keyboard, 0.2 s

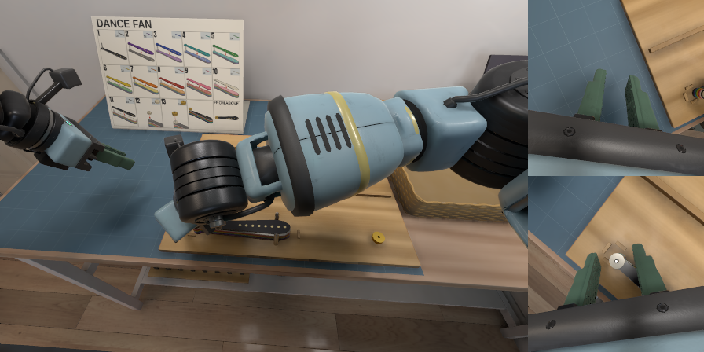R -132 362 215, -36 87 33, 68 0 73, 37. L -279 309 309, 32 86 39, 78 0 -63, 24. Base. Camera 432, 0 76 65, 100 0 0

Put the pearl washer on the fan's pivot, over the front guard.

R> d18 r8 s1 q6 l1
